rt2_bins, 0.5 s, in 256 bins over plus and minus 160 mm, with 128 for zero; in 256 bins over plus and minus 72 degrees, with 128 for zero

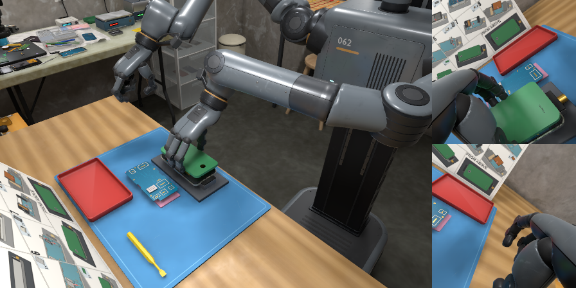R 517 -451 931, -1 0 -100, 97 -25 -1, 30, tips 17 15 108, 27 78 109, 6 44 75, -13 40 67. L 536 -233 864, 0 -8 -100, -100 8 -1, 66, tips 17 -7 124, 27 -90 125, 6 -90 124, -16 -90 121. Camera 933 226 1355, -58 -54 -61, -67 74 -1

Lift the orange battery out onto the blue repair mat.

0 133 180 113 132 128 128 176 128 128 128 128 128 128 128 128 128 128 128 128 135 204 149 130 128 122 117 127 136 129 128 125 128 128 126 127 128 127 128
